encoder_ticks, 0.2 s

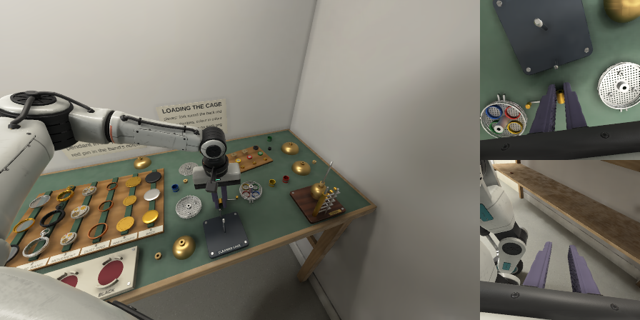R joints -12 59 -43 95 -43 41 -124, 244 -161 702, 13 88 -46, 99 -14 0, 30. L joints 96 45 -111 105 87 -72 90, 456 220 874, 4 2 -100, -50 87 0, 14. Torso joints 381. Base. Camera 150 31 1360, 72 28 -64, 36 -93 0
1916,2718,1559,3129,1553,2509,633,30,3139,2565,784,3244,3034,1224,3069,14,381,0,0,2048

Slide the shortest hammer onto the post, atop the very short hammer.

1916,2718,1558,3129,1553,2509,633,30,3130,2565,815,3174,3138,1197,3015,0,381,0,0,2048
